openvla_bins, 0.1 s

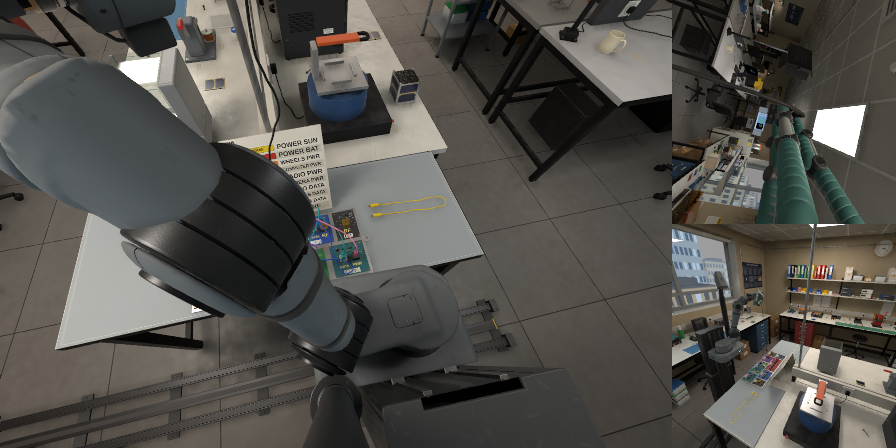R -47 -292 242, 73 -57 38, -57 -81 -13, 15. Base. Camera 1708, 0 -46 -89

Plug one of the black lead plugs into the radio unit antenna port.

128 128 128 128 128 128 20 128 125 128
